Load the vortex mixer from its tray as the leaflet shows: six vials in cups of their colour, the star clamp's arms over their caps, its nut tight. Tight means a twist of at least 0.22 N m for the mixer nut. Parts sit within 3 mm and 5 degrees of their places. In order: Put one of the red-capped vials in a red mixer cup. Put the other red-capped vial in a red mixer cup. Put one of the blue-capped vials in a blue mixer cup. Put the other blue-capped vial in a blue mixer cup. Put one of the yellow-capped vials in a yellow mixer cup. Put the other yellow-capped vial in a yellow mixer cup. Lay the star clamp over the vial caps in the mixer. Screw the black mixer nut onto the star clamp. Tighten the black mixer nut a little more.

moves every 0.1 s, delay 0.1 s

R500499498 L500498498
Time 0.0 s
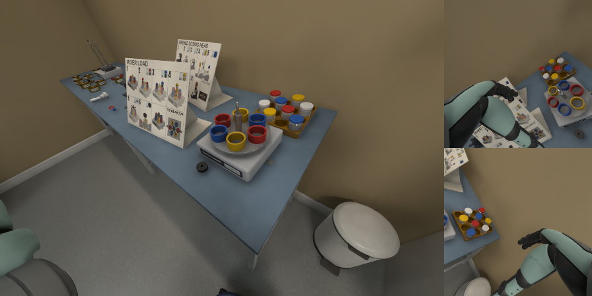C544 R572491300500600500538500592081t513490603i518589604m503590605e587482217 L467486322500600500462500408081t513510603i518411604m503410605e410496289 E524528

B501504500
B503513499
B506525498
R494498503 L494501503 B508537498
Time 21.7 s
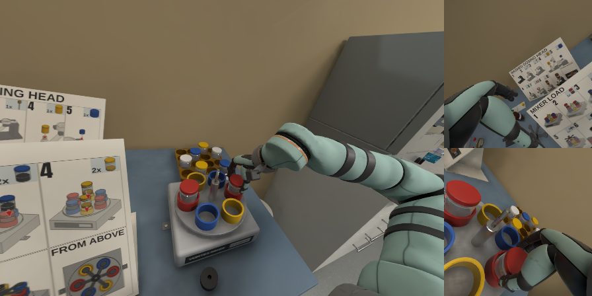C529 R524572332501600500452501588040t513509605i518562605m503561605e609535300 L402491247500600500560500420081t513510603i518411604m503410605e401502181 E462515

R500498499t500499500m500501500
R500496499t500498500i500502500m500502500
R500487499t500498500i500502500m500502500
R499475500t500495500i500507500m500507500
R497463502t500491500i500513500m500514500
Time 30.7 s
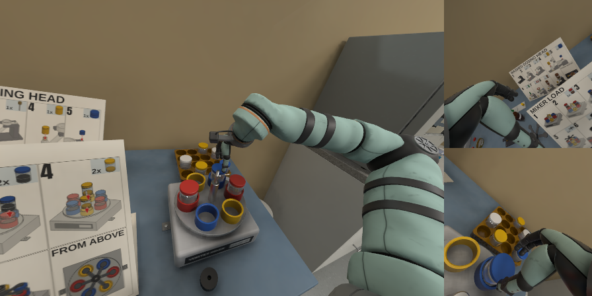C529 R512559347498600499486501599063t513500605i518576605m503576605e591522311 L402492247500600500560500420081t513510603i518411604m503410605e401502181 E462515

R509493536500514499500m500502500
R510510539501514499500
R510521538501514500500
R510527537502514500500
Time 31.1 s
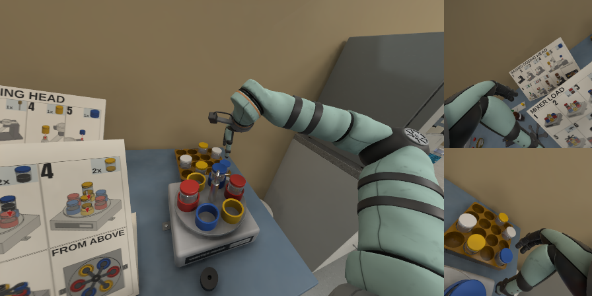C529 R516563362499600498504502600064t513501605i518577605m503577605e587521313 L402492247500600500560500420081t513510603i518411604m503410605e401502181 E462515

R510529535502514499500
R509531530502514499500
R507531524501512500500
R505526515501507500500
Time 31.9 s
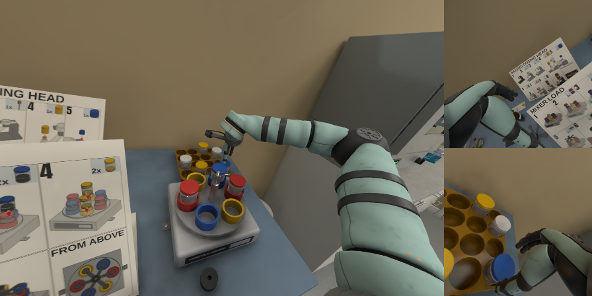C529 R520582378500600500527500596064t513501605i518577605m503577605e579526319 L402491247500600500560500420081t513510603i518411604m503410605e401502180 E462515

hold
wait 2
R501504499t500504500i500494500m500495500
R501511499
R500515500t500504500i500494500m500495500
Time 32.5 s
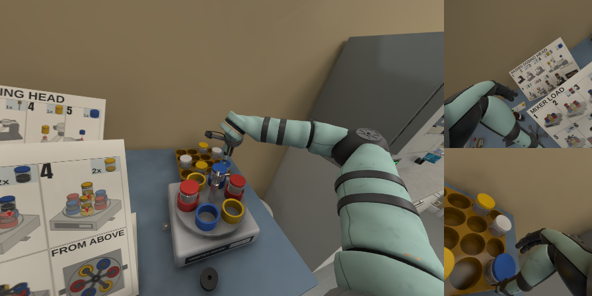C529 R520585378500600500526500596057t513504605i518573605m504574605e579527320 L402492247500600500560500420081t513510603i518411604m503410605e401502180 E462515

R500517500t500504500i500494500m500495500e494504504
R500515500t500504500i500494500m500495500e494502503
R501510499t500504500i500495500m500495500
R501504498t500504500i500495500m500495500
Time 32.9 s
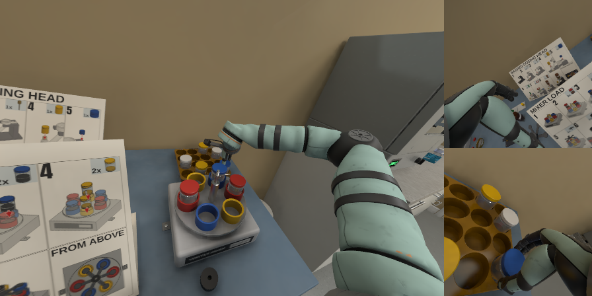C529 R520591378500600500526500596048t513507605i518567605m504569605e578528320 L402491247500600500559500420081t513510603i518411604m503410605e401502180 E462515

R500500499t500504500i500495500m500495500
Rt500504500i500495500m500495500
Rt500499500i500501500m500495500
Rm500495500
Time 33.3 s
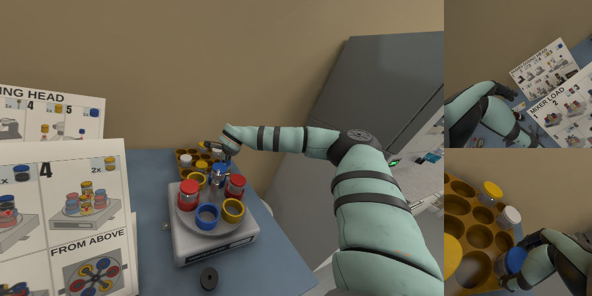C529 R520592378500600500526500596041t513509605i518563605m504562606e578528320 L402491247500600500559500420081t513510603i518411604m503410605e401502180 E462515

R501498499t500504500i500498500m500499500
R501492499t500512499i499493499m500498499
R500485498t501518497i499489498m500497498
R500481498t500513499i500492499
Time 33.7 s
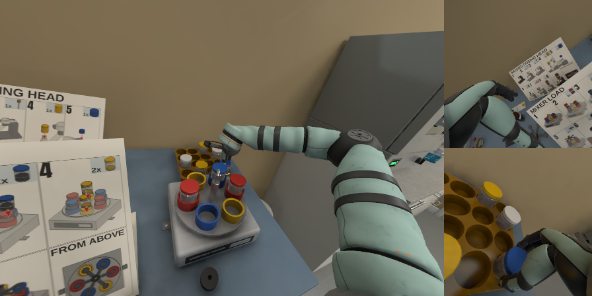C529 R520590378500600500526500596039t513510605i518563605m503562606e579527320 L402491247500600500559500420081t513510603i518411604m503410605e401502180 E462515

R501479498500501500500t501511499
R500471498500502500500
R500463497500503500500
R499456492500505500500
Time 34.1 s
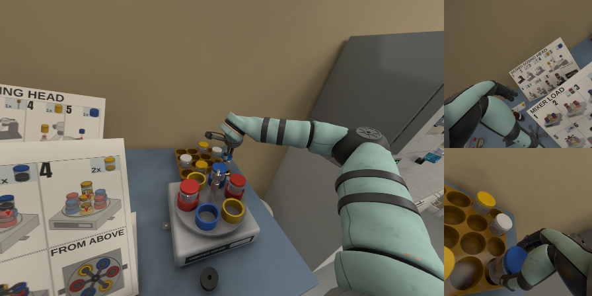C529 R520577378500600500529500596039t513511605i518563605m503562605e579524318 L402491247500600500559500420081t513510603i518411604m503410605e401502180 E462515

R498451487500508500500t501512498
R496450481501509499500t501514498i499491498m500496499
R495453476500510499500t501516498i499490498m500495499
R494458470500510500500i499489498
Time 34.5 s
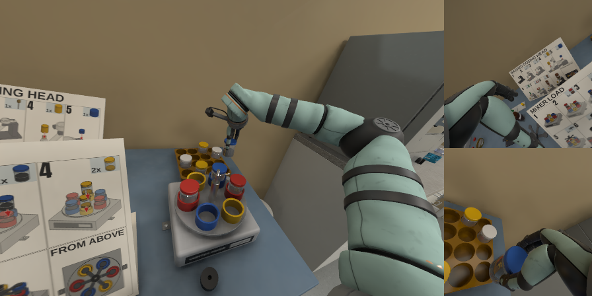C529 R519559372500600500539500592039t513511604i518562605m503562605e577516315 L402491247500600500559500420081t513510603i518411604m503410605e401502180 E462515

R493462464500509500500
R492468458500509499500
R491473455499510499500
R491479453499510499500
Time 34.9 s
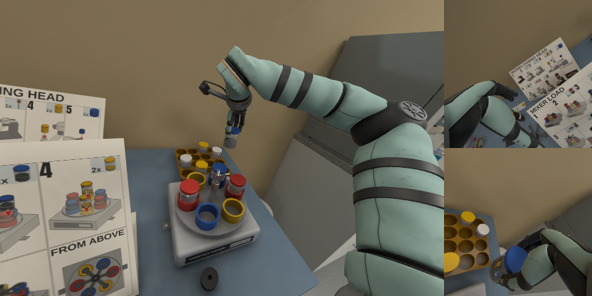C529 R515543353499600501554500584038t513511605i518562605m503562605e575507311 L402491247500600500559500420081t513510603i518411604m503410605e401502181 E462515

R491483451499510499500
R491488450499510499500
R490492449500510500500
R490499449500510500500
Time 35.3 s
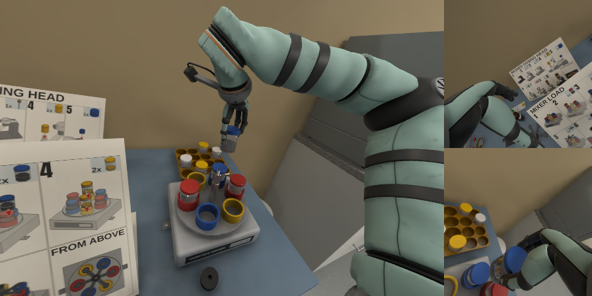C529 R511538332500600501565500576038t513511605i518562605m503562605e570499305 L402491247500600500559500420081t513510603i518411604m503410605e401502181 E462515

R491507451499509500500
R492519456499509500500
R493529463499509499500
R496536474498509500500e479513517
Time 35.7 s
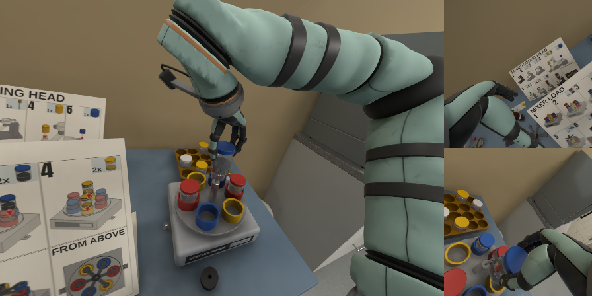C529 R507546313500600502575499566038t513511605i518562605m503562605e562498307 L402491247500600500560500420081t513510603i518411604m503410605e401502181 E462515

R498539484498509500500
R500533492499506500500
R501523496t500516498e492512510
R501511498e497504503
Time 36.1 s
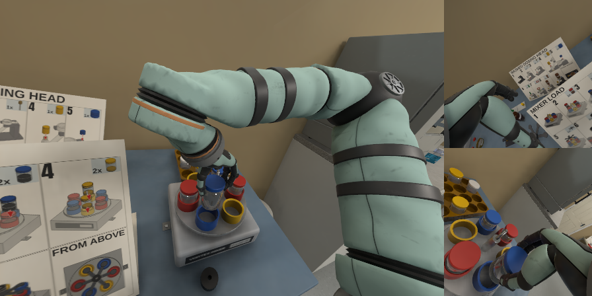C529 R506560309500600501580499559038t513511605i518562605m503562605e557505313 L402492247500600500560500420081t513510603i518411604m503410605e401502181 E462515

hold
R501499499
hold
R501500500500500501500
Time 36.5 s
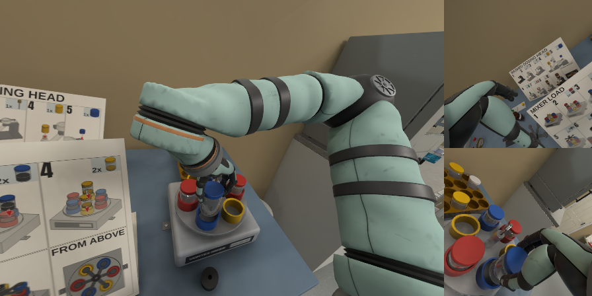C529 R507562309500600500580500559038t512511605i518562605m503562605e557505313 L402491247500600500560500420081t513510603i518411604m503410605e402502181 E462515

R502503499502500503500
R503507498503500504500
R502510499502500503500
R501511499
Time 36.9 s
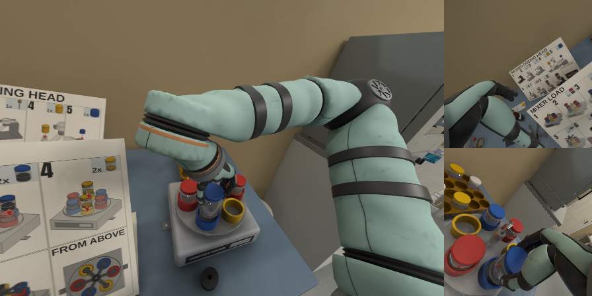C529 R507564308496600503580501559038t512511605i518562605m503562605e558508315 L402491247500600500559500420081t513510603i518411604m503410605e401502181 E462515

R501512499
R501512499
R501511499
R501509499
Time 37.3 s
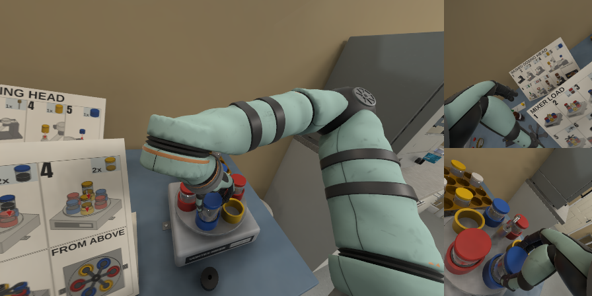C529 R507571308496600503580502559038t512511605i518562605m503562605e556511317 L402491247500600500559500420081t513510603i518411604m503410605e402502181 E462515

R501505499
hold
hold
Rt501508499i500495499m500498499
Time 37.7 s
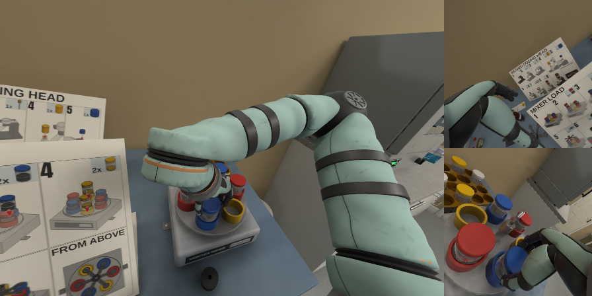C529 R507572308496600503580502559038t512511605i518562605m503562605e556512318 L402491247500600500560500420081t513510603i518411604m503410605e401502181 E462515

R501499500501501500500t500499500i500499500m500499500
Ri500501500m500501500
R501496500500500500500t500499500i500502500m500502500
R501486500t500499500i500503500m500503500
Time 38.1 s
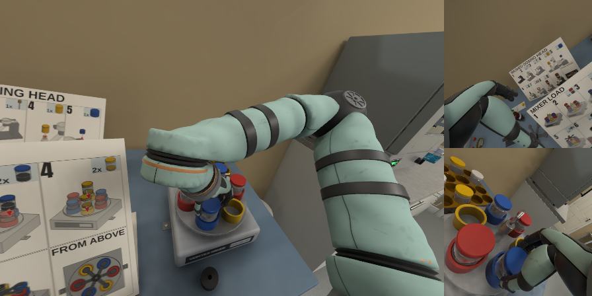C529 R507572309496600504581501559042t512509605i518564606m503563605e556511318 L402491247500600500560500420081t513510603i518411604m503410605e402502181 E462515

R500474501500499501500t500498500i500503500m500503500
R498461505500494500500t500493500i500509500m500510500
R495453511500490499500t501491500i500512500m500512500
R490456522500489499500t501494500
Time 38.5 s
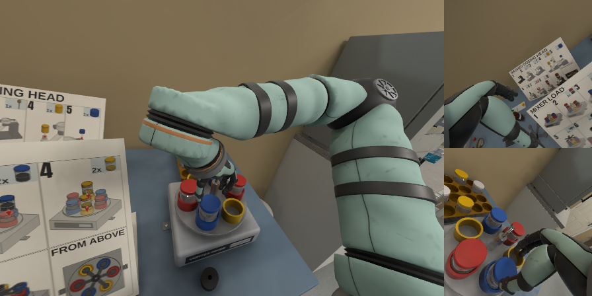C529 R505557311496600503576501565057t512503605i518573606m503572605e560503311 L402491247500600500560500420081t513510603i518411604m503410605e401502181 E462515

R486466534501488499500t501498500
R482482544501488500500
R480496548501488500500t500501500
R480507550501487499500
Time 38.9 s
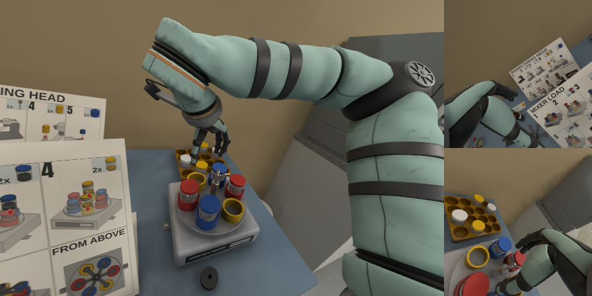C529 R498548329496600501563501578064t513501605i518577606m503577605e559500309 L402491247500600500560500420081t513510603i518411604m503410605e401502181 E462515

R481513550502487500500
R485515549502488500500
R488516550501488500500
R491516551501487500500
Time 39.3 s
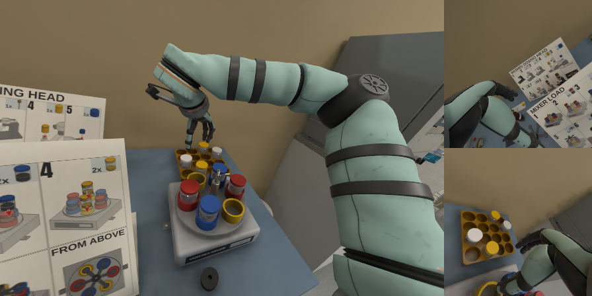C529 R491554351498600501548500588063t513501605i518578606m503577605e554507315 L402491247500600500560500420081t513510603i518411604m503410605e402502181 E462515

R494516552501487500500
R498517552501487501500
R502517552501488501500
R505516552501488500500
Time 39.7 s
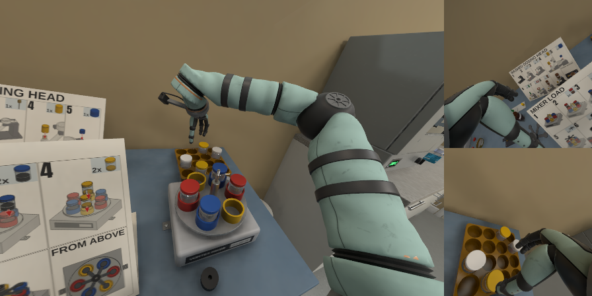C529 R489561374499600500530500595063t513501605i518578606m503577605e552516320 L402491247500600500559500420081t513510603i518411604m503410605e402502180 E462515

R507516552501488500500
R508518551501488500500
R508520549501488500500
R508525545501488500500
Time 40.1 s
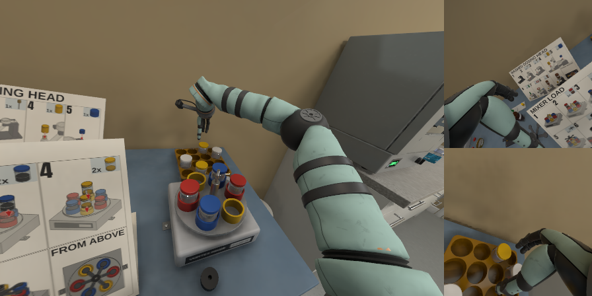C529 R492569397500600499512501599063t513501605i518578606m503577605e547526325 L402491247500600500559500420081t513510603i518411604m503410605e401502180 E462515

R507529538501489500500
R505529524501493501500
R503524511501496501500
R502513503
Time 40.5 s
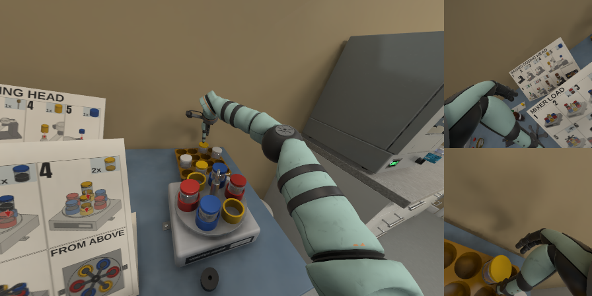C529 R494580408500600499501501600063t513501605i518578606m503577605e543536327 L402491246500600500559500420081t513510603i518411604m503410605e402502180 E462515

hold
R500500498
hold
R501500498t500502500i500498500m500497500
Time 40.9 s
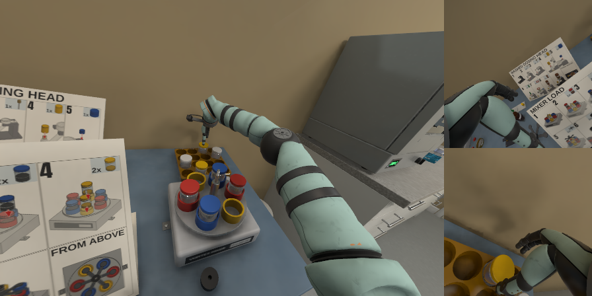C529 R494582409500600500500500600063t513501605i518578606m503577605e543537328 L402491246500600500559500420081t513510603i518411604m503410605e402502180 E462515

R501505498t500504500i500496500m500495500
R501511498t500504500i500496500m500495500
R501515498t500504500i500496500m500495500
R501517498t500504500i500496500m500495500
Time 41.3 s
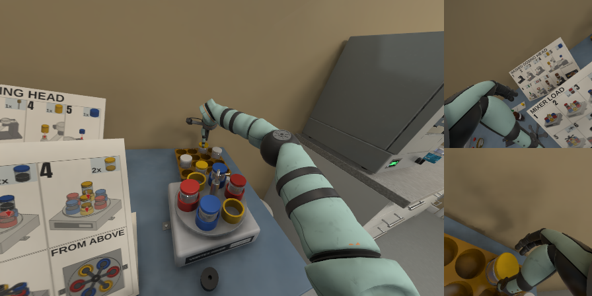C529 R494587409500600500500500600055t513505605i518573606m503571605e543539328 L402491247500600500559500420081t513510603i518411604m503410605e402502180 E462515

R501515498t500504500i500496500m500495500
R501510498t500504500i500496500m500495500
R501504498t500504500i500495500m500495500
R501500498501501500500t500504500i500495500m500495500
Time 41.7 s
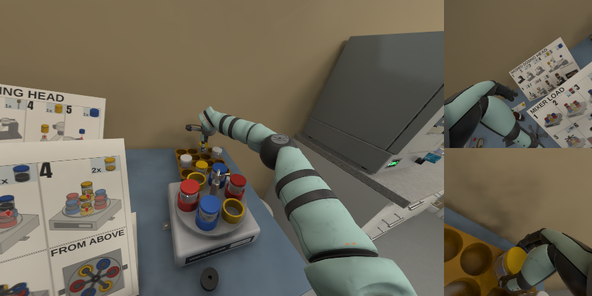C529 R494592409500600500500500600045t513509605i518568606m503565605e544541329 L402491247500600500559500420081t513510603i518411604m503410605e402502180 E462515

Rt500499500i500495500m500495500
R501499498500500500500i500495500m501500500
Ri500494500
R501498499i500494500m500501500
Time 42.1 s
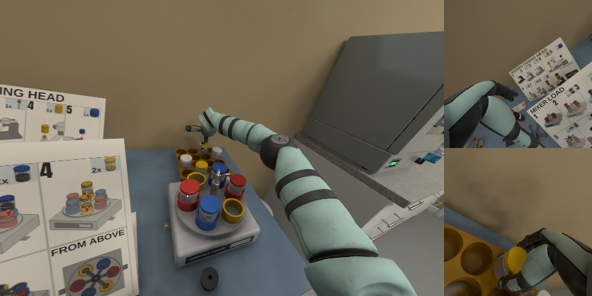C529 R494592409500600500501500600042t513508605i518562606m504563605e544541329 L402491247500600500559500420081t513510603i518411604m503410605e402502180 E462515

R501491499t500507499i500497499m500497499
R501485498t501514499i500494499m500495499
R501481498t501519498i500491498m500494499
R501478497
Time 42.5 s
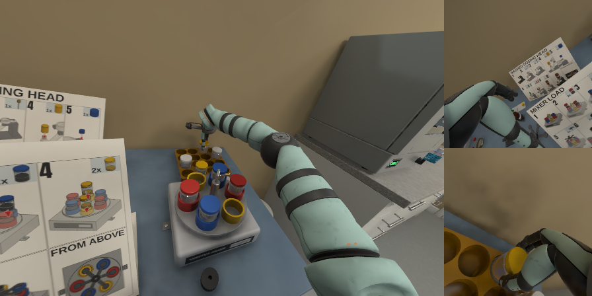C529 R494586409500600500501500600039t513511605i518562606m504562605e544539328 L402491246500600500559500420081t513510603i518411604m503410605e402502180 E462515

R501472491500499500500t501518497i499488497m500492498
R501466483500497500500
R501467470500494500500
R501470459500491500500
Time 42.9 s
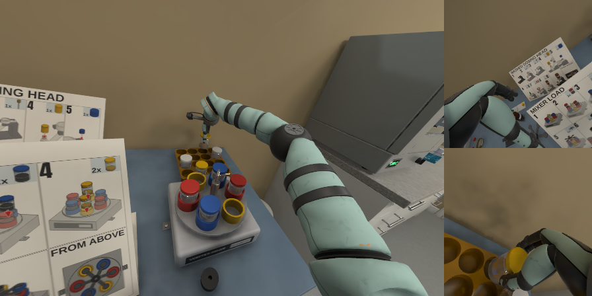C529 R494575402500600501496499600038t513510604i518561605m504561605e551530326 L402491246500600500559500420081t513510603i518411604m503410605e402502180 E462515

R501475453499489500500
R501481450499489500500
R501486448499490500500
R501488448499490500500
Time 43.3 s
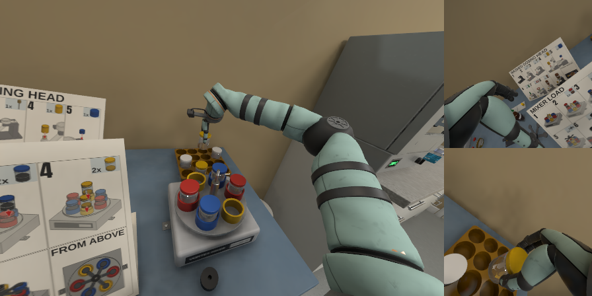C529 R494567381500600501480498598038t513510604i517561605m503561605e567523322 L402491247500600500559500420081t513510603i518411604m503410605e401502180 E462515

R501489447498489499500
R501490447498489499500
R501491447499489500500
R500491447499489500500
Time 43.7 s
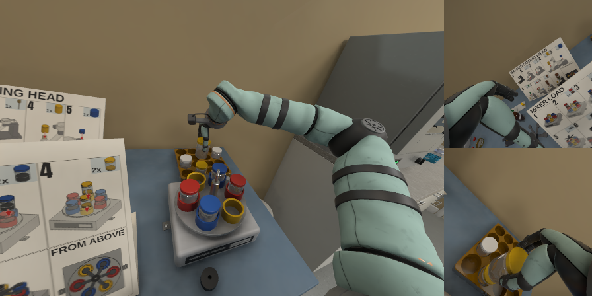C529 R495563358500600501465498594038t513510604i517561605m503561605e577521318 L402491247500600500559500420081t513510603i518411604m503410605e401502180 E462515

R500491448498490500500
R501492452498491500500
R501498464499493499500
R500503477499496499500
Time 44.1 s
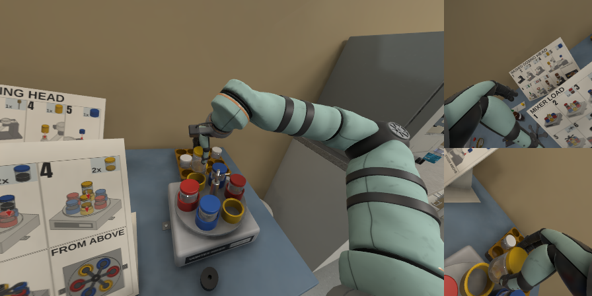C529 R495561339500600501453499588038t513510604i517561605m503561605e582520316 L402491247500600500559500420081t513510603i518411604m503410605e401502181 E462515

R500503488
hold
hold
hold
R500503498501500499500
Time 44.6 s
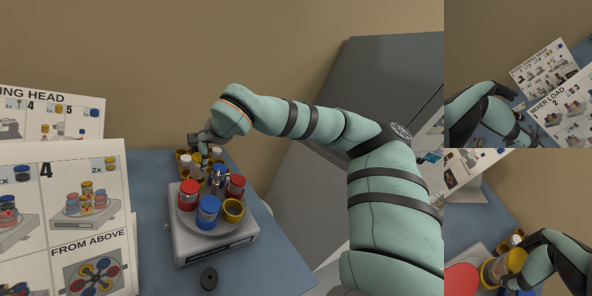C529 R495562336500600500452500588038t513510604i517561605m503561605e582520315 L402491247500600500559500420081t513510603i518411604m503410605e401502181 E462515

R499507498502500497500
R499510498
R500511499
R501512499
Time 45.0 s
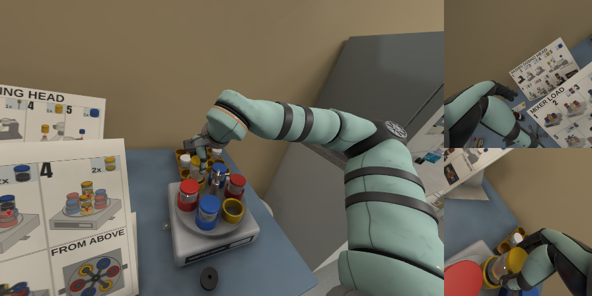C529 R495566336503600502452500588038t513510604i517561605m503561605e580521316 L402491247500600500560500420081t513510603i518411604m503410605e401502181 E462515

R501512499
R501511499
R500509499
R500505499
